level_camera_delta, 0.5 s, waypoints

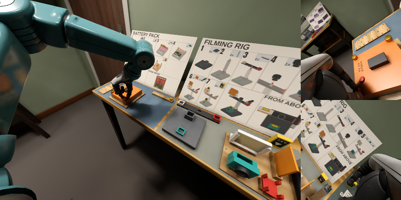R 428 135 59, 0 100 0, 41 0 91, 16, tips 15 25 125, 15 69 126, 6 43 74. L -120 296 361, 0 100 -3, 97 0 -24, 3, tips 17 -33 124, 16 -59 125, 7 -45 63. Base. Head 24 41. Camera 353, 0 66 75, 100 0 0

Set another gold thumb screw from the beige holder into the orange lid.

R500500500500500500501t500499500i500500500m500500500 L501501501500623499497t500488496i502512496m500500500
